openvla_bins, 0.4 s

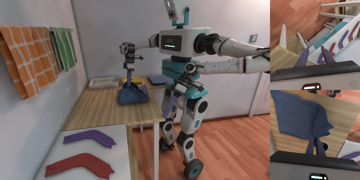R -48 -47 1056, -7 90 42, 17 43 -89, 10. L 153 125 715, -47 87 12, -26 -1 -96, 55. Base. Camera 1322, -6 -92 -40

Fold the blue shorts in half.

122 96 144 116 127 131 11 128 128 128 128 128 128 110 128 128 128
